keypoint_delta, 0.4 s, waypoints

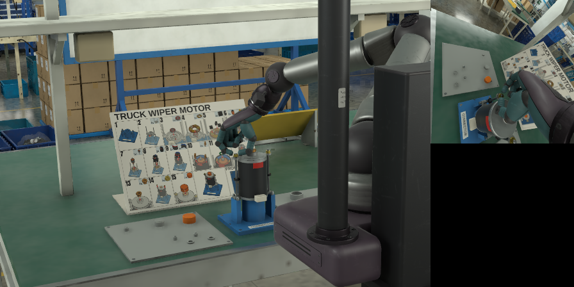R 38 481 1784, -1 100 0, -95 -1 32, 4, tips 18 33 107, 18 61 108, 6 43 74, -10 40 66, -22 39 59. Base. Camera 662, -1 24 97, 100 3 0

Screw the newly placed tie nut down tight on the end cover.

R500502500496501504504500498t500502500i500496500m500500500r500500499l500500500 B500499500
